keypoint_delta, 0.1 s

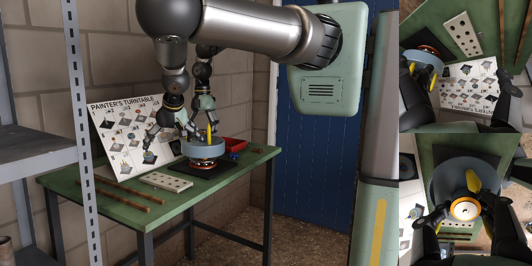R 11 283 1170, 1 100 -5, 91 -3 -41, 50, tips 0 -34 144, 23 18 146, 0 33 147, -23 28 148. L -101 257 945, -16 85 50, -92 5 -38, 124, tips 0 72 145, 23 -102 129, 0 -70 146, -23 -102 129. Base. Camera 425, 0 24 97, 100 1 0

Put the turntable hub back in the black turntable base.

R500494500513499493486500506t500536486i500481492m500479495r500478493 L501500500t500499499i500500500m500500500r500500500 B500500500
